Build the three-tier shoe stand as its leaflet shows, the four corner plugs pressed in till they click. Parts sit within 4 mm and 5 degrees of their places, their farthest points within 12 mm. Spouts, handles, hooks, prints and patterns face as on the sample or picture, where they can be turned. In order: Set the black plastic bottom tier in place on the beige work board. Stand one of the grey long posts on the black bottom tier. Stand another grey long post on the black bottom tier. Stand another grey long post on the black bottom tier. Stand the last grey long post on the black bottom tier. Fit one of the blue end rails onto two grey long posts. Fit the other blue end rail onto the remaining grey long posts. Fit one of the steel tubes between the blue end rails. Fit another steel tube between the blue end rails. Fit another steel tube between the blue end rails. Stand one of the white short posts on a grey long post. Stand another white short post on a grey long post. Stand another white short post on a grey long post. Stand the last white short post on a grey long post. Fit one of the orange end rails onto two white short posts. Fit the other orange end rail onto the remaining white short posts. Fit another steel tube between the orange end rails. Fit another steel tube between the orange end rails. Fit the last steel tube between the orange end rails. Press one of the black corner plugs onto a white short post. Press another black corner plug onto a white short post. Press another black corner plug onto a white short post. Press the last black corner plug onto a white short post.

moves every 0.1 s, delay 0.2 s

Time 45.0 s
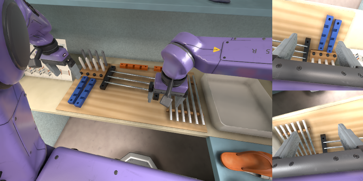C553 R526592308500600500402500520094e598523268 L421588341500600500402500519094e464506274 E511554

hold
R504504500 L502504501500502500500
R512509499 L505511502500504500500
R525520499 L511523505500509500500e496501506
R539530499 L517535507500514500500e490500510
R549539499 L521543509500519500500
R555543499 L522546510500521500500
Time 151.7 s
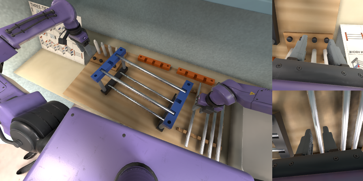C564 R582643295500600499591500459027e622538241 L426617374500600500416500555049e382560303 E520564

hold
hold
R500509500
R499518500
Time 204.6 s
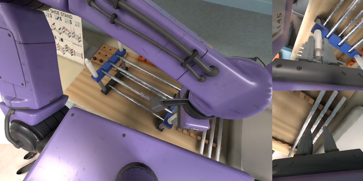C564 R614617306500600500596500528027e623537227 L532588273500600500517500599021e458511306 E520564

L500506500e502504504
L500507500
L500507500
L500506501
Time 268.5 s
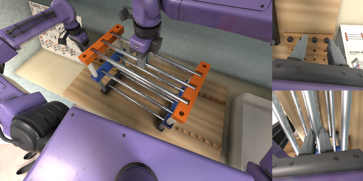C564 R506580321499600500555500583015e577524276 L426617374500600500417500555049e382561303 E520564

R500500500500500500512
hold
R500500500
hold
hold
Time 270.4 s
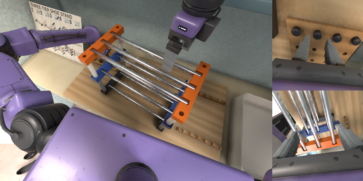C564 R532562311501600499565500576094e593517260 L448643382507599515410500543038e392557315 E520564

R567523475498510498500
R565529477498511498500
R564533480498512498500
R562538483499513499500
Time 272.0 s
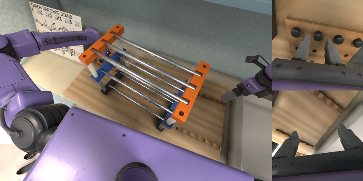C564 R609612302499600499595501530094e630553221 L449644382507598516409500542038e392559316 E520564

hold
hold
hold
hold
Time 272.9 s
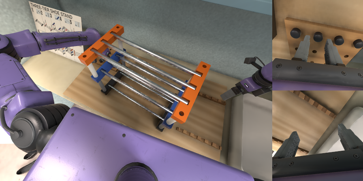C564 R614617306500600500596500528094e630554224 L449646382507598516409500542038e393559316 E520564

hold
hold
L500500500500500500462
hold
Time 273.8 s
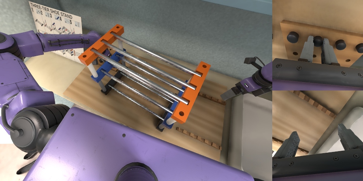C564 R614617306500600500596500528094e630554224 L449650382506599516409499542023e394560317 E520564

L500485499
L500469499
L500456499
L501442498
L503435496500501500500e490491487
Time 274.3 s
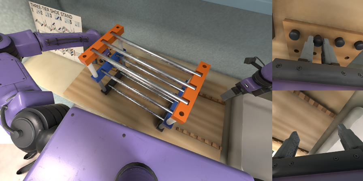C564 R614617306500600500596500528094e630554224 L449644382507599516409499542023e392558315 E520564

L504430493500502500500
L506428491500504500500
L507428489500505500500
L509428486499506500500
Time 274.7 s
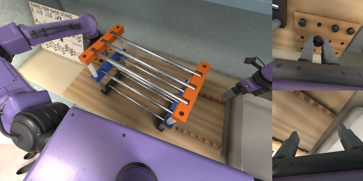C564 R614617306500600500596500528094e630554224 L449625381507598516410499543023e390555312 E520564

L512430483499507500500
L514430481499507501500
L517432479500507501500e507477496
L520433476500507500500
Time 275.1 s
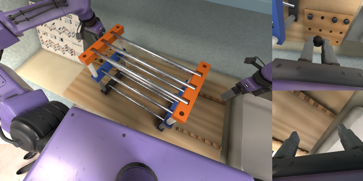C564 R614617306500600500596500528094e630554224 L453599376509598516413500549023e389548308 E520564

L524436473500508500500
L528439470499508500500
L533444468499508500500
L538448465499507500500e521466497
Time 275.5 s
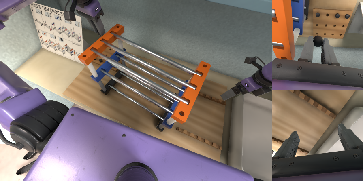C564 R614617306500600500596500528094e630554224 L458579369509598515417499555023e391541307 E520564

L544455464500507500500e524467497
L549461463500507500500e527468498
L553470462500507500500e531468498
L557476462499507500500e534470499
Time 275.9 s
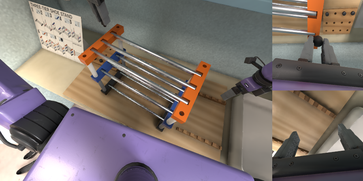C564 R614617306501600500596500528094e630554224 L472560357510598514422499563023e400527305 E520564

L560484463499506499500e537472500
L563490465499506499500e541475501
L565497466500506499500e544478502
L566502468500506499500e547482503
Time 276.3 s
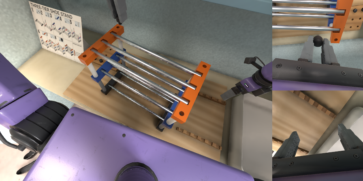C564 R614617306501600500596499528094e630554224 L491552344511599513427499569023e412517305 E520564

L566506469500506499500e549485504
L566509471500506499500e551488504
L567512472500505499500e554491503
L567514473500505499500e556494502
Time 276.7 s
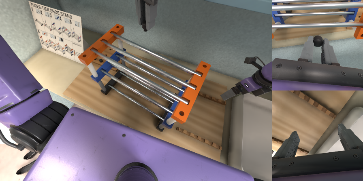C564 R614617306501600500596499528094e630554224 L510552335512599512432499573023e424512305 E520564

L567517474500505499500e558498501
L567518475500505499500e559502500
L566521477500505499500e559506498
L563523478500505499500e558510497
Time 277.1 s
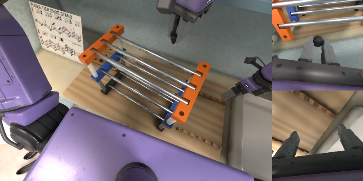C564 R614617306501600500596499528094e630554224 L532556326512599511436499577023e443510306 E520564

L555524482500504499500e550512497
R500500500 L544523486500504499500
L529520491
L515517496
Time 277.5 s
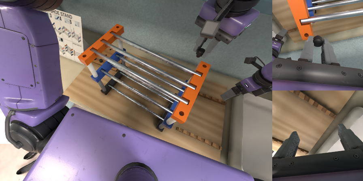C564 R614617306500600500596500528094e630554224 L555564317512599510441499581023e466513305 E520564

L506511499
hold
hold
hold
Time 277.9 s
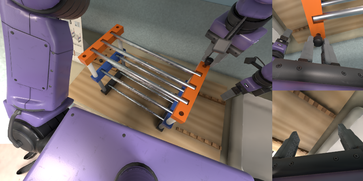C564 R614617306500600500596500528094e630554224 L560569316513599510442500582023e469515305 E520564

hold
L499501500
L499502501
L499504501
L500505501
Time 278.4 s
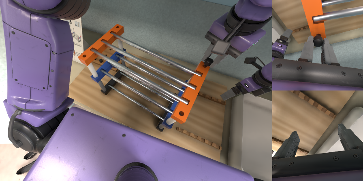C564 R614617306500600500596500528094e630554224 L560570316513599510442500582023e469515305 E520564

L500506501
L500506500500500499500
L500507500
L500506500
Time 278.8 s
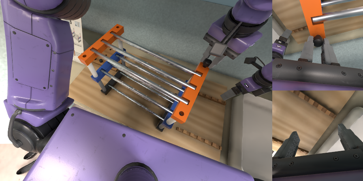C564 R614617306500600500596500528094e630554224 L560572316514599510442500582023e469515305 E520564

L500506501500500500500
L500506501500500501500
L501507501
L501508501
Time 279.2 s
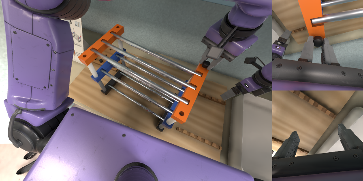C564 R614617306500600500596500528094e630554224 L561574316514599510442500582023e469516306 E520564

L501510502
L501512502
R501501501 L501514502
L502515502499501502500
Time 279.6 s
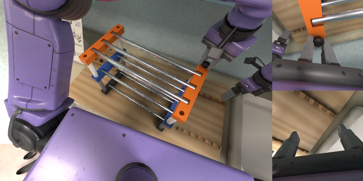C564 R615617306501600500596499528094e630554225 L561574317514598510442500582023e470516306 E520564

hold
L501512502
L501509502500500501500
L500507501
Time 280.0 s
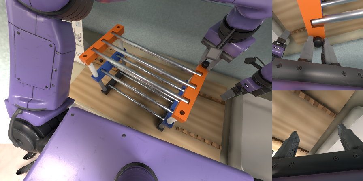C564 R615617306501600500596499528094e630554225 L561575317514599510443500582023e470516307 E520564

L500505501
L500503500500500500500
L500500500
L499498500e498501502
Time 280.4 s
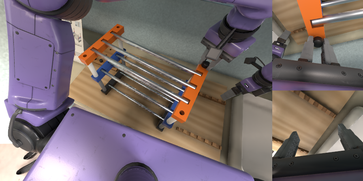C564 R614617306501600500596499528094e630554225 L561575316514599510442500582023e470516306 E520564

hold
L499497500
hold
hold
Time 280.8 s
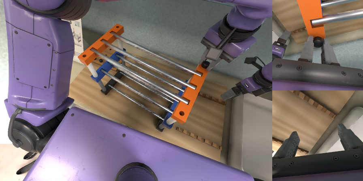C564 R614617306500600500596500528094e630554224 L560574316514599510442500582023e469516306 E520564

L499500500
hold
hold
hold
L500500500500500500515
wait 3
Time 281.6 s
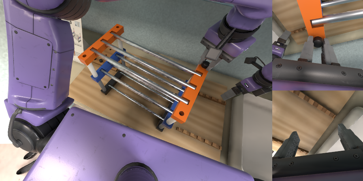C564 R614617306500600500596500528094e630554224 L560574316514599510442500582038e469516306 E520564

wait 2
L499490500
L499480500
L496465501
L492456503501500499500
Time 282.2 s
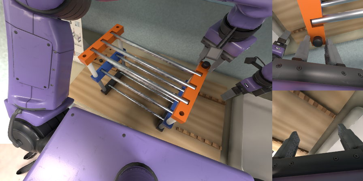C564 R614617306500600500596500528094e630554224 L560573316514599510442500582038e469516306 E520564

L482454508501500498500e481490496
L470458514502501498500e470490502
L457468521502501497500e456492508
L447476527503502497500e445494510
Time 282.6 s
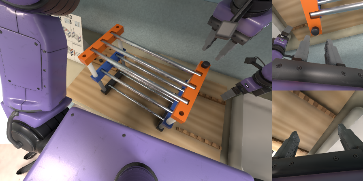C564 R614617306500600500596500528094e629554224 L556558318516598511443500582038e463512304 E520564

L441484530503502496500e438499512
L439489531503503496500e435504512
L438495533503503495500e434510511
L438498534503503495500e435515510
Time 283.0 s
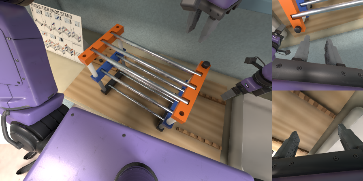C564 R614617306500600500596500528094e630554224 L538551327521597514445500583038e444511308 E520564

L438502535503503495500e437521508
L439503535503503496500e440525506
L439506535503502496500e442529503
L440507535503502496500e445532501
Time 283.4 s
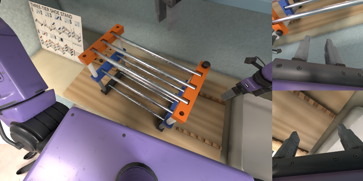C564 R614617306500600500596500528094e630554224 L520550337527595516447500585038e428515310 E520564

L440510536503502496500e448534499
L441512536503502496500e452536497
L441515536503501496500e456538495
L442518536503500496500
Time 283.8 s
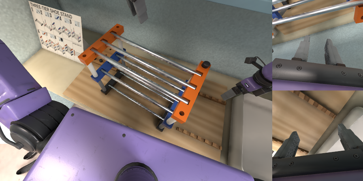C564 R614617306500600500596500528094e630554224 L500552349532593519450500586038e409525311 E520564

L444522536502500497500
L446526536502499497500
L449533534
L453540532501498498500
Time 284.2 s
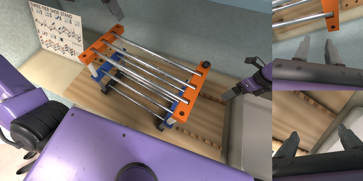C564 R614617306500600500596500528094e630554224 L479559363538590521450500587038e393541308 E520564

L460548528501498499500
L467555524501498499500
L477562519501498499500
L485566514501497499500
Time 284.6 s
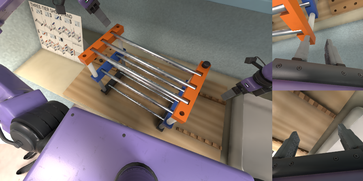C564 R614617306500600500596500528094e630554224 L464574372539589523448500586038e385552305 E520564

L492568509501497499500
L496569505501497499500
L500570502501497499500
L502570500501497499500
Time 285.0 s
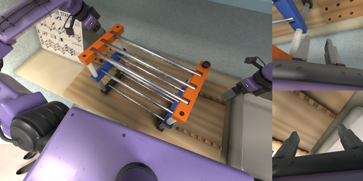C564 R614617306500600500596500528094e630554224 L460594376539588525446500584038e382559303 E520564

L503570499501497499500
L504570499
L504569499502498499500
L503565499
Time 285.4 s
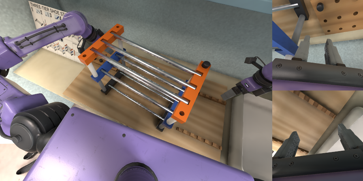C564 R614617306500600500596500528094e630554224 L461620377540588527443500582038e381565302 E520564

L502553499e503507508
L501539499501500499500e504506506
L501522500
L500510500
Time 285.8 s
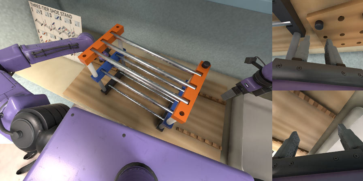C564 R614617306500600500596500528094e630554224 L462638376540587529442500582038e382566304 E520564

hold
hold
hold
L500506500
L501512501500500499500
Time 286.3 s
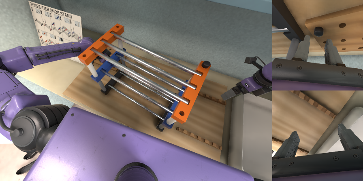C564 R614617306500600500596500528094e630554224 L462642376541587529443500582038e383567305 E520564

L500517500
L500517500
L500512500
hold
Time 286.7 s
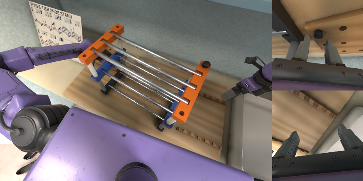C564 R614617306500600500596500528094e630554224 L462646376541586529443500582038e384567306 E520564

hold
L500500500500500500462
hold
hold
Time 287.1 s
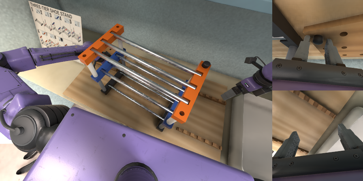C564 R614617306500600500596500528094e630554224 L462648376541586529443500582038e384567307 E520564

hold
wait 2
L500493500
L500485500
L499472500500499500500
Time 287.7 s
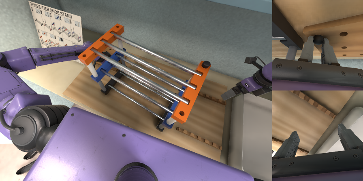C564 R614617306500600500596500528094e630554224 L462648376541586529443500582023e384567307 E520564

L498461500500497500500
L495448501500496500500
L492439502500494500500
L489433501500493500500
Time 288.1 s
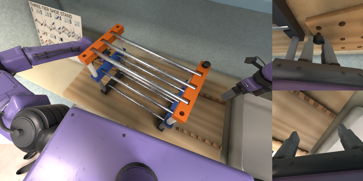C564 R614617306500600500596500528094e630554224 L462639377541586530441500581023e382567304 E520564

L488431500499492500500
L489430498499492500500
L492429497500492500500
L496429495500493500500
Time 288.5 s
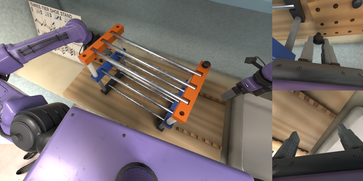C564 R614617306500600500596500528094e630554224 L458617377538586533435500576023e379567299 E520564

L501429493500493500500
L508431492500494500500
L515432491500494500500
L525435490500495500500
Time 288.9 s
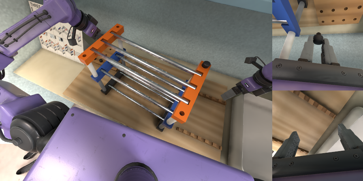C564 R614617306500600500596500528094e630554224 L457593375536586536429500570023e379565298 E520564

L532440490500496500500e520462519
L539450492500497500500e523463520
L542462494500497500500
L539479497
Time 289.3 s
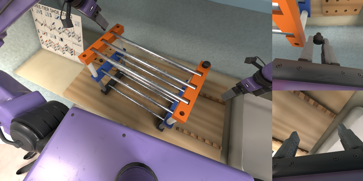C564 R614617306501600500596499528094e630554224 L467570372533586538424500565023e385552304 E520564

L532493499
L521505500
L511512500
L505511500
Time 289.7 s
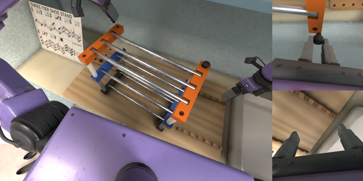C564 R614617306500600500596500528094e630554224 L478565371532586539423500564023e391544309 E520564

hold
hold
hold
hold
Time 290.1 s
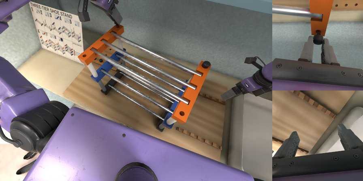C564 R614617306501600500596500528094e630554224 L479568371533586539423500564023e392544309 E520564

L500501500
L500502500
L501504500
L501505500
L501507500
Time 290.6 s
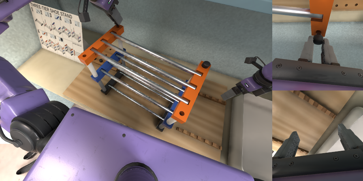C564 R614617306500600500596500528094e630554224 L479569371533586539423500564023e392544309 E520564

L500507499
L500507500
L500507501
L500507502
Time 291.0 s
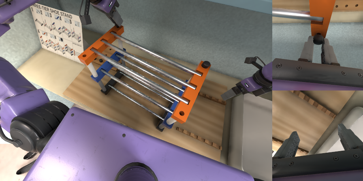C564 R614617306500600500596500528094e630554224 L480571371533586539423500564023e391545310 E520564

L500507502
L500507502
L500509503499500500500
L500511504
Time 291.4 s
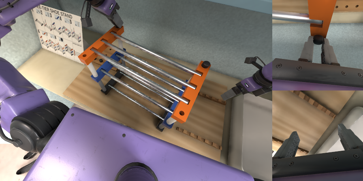C564 R614617306500600500596500528094e630554225 L480572372533586539423500564023e391546310 E520564

L500513504
L499515504498500501500
L499516505
L500516505
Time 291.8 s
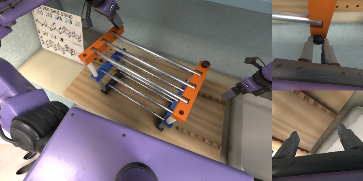C564 R614617307500600500596499528094e630554225 L480573372533586539423501564023e391546311 E520564

L501514504
L501511503
L502509501499500501500
L502507500
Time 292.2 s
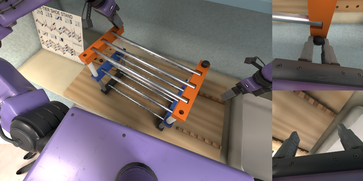C564 R614617307500600500596499528094e630554225 L480573372533586539423501564023e391546311 E520564

L503505499
L502504500
L501502500499500500500
L500501500
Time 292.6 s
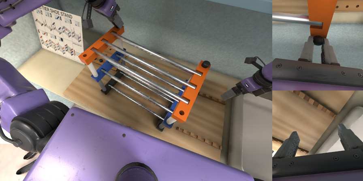C564 R614617306500600500596500528094e630554224 L480573371533586539423500564023e391546310 E520564

hold
hold
hold
hold
